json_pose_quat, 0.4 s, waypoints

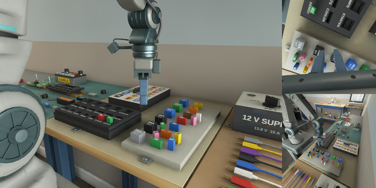R 432 0 101, 0 0 -100, 86 50 0, 21. Base. Camera -12 -294 275, 79 54 -29, 57 -82 0
{"arm": {"position": [0.432, 0.000, 0.101], "rotation": [0.001, -0.498, -0.867, -0.001], "gripper": 0.021}, "base": [0.000, 0.000, 0.000]}

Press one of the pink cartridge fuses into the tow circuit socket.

{"arm": {"position": [0.494, -0.085, 0.087], "rotation": [0.001, -0.265, -0.964, 0.002]}}
